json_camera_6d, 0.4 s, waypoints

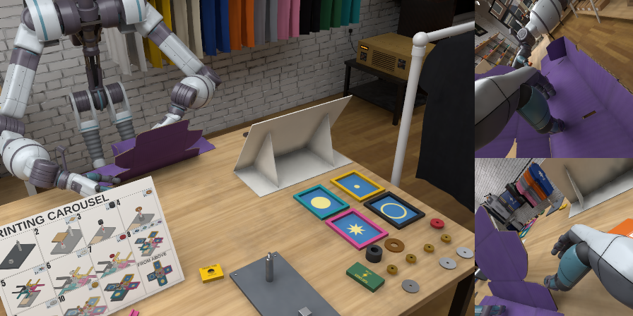R -412 100 1530, 77 5 63, 53 48 -69, 58, tips 21 19 153, 30 97 155, 6 97 154. L -288 -10 1737, 12 94 33, 81 -28 51, 67, tips 22 -14 153, 30 -102 155, 6 -102 154. Base. Camera 907, -4 -85 -52
{"right": {"position": [-0.412, 0.100, 1.530], "rotation": [0.337, -0.874, -0.350, 0.535, 0.484, -0.693], "gripper": 0.058, "thumb": [0.021, 0.019, 0.153], "index": [0.030, 0.097, 0.155], "middle": [0.006, 0.097, 0.154]}, "left": {"position": [-0.288, -0.010, 1.737], "rotation": [-0.567, -0.207, 0.797, 0.815, -0.284, 0.505], "gripper": 0.067, "thumb": [0.022, -0.014, 0.153], "index": [0.030, -0.102, 0.155], "middle": [0.006, -0.102, 0.154]}, "base": [0.000, 0.000, 0.000]}

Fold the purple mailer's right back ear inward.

{"right": {"position": [-0.430, 0.079, 1.568], "rotation": [0.343, -0.873, -0.348, 0.528, 0.485, -0.697], "gripper": 0.058, "thumb": [0.022, 0.018, 0.153], "index": [0.029, 0.096, 0.155], "middle": [0.006, 0.097, 0.154]}, "left": {"position": [-0.287, 0.003, 1.746], "rotation": [-0.565, -0.210, 0.798, 0.814, -0.301, 0.498], "gripper": 0.053, "thumb": [0.025, -0.021, 0.153], "index": [0.031, -0.097, 0.155], "middle": [0.006, -0.102, 0.155]}, "base": [0.000, 0.000, 0.000]}
